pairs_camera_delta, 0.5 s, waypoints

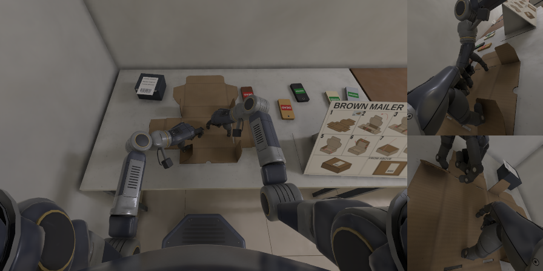R 66 -21 788, 0 50 86, -92 -35 20, 55, tips 15 -1 124, 15 95 125, 6 43 74, -10 40 66, -21 39 59. L -35 28 716, 37 34 87, -72 69 4, 28, tips 16 -17 107, 16 -77 108, 6 -44 74, -10 -41 66, -21 -39 60. Base. Head 0 59. Camera 683, 0 -51 -86

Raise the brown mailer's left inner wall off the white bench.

R: position x=+1 y=+12 z=+10 rotation rx=-0.5 ry=-0.7 rz=+0.8 grip=-15 thumb thumb_x=+8 thumb_y=+4 thumb_z=+1 index index_x=-1 index_y=-4 index_z=+1 middle middle_x=+0 middle_y=+0 middle_z=+0 ring ring_x=+0 ring_y=+0 ring_z=+0 little little_x=+1 little_y=+0 little_z=+0 | L: position x=-21 y=-11 z=-18 rotation rx=+1.3 ry=+3.6 rz=-2.1 grip=+1 thumb thumb_x=+1 thumb_y=+0 thumb_z=+0 index index_x=+0 index_y=+0 index_z=+0 middle middle_x=+0 middle_y=+0 middle_z=+0 ring ring_x=+0 ring_y=+0 ring_z=-1 little little_x=+0 little_y=+0 little_z=+0 | base forward=+0 left=+0 turn_left=+0.0 | head pan=+0.1 tilt=+0.0
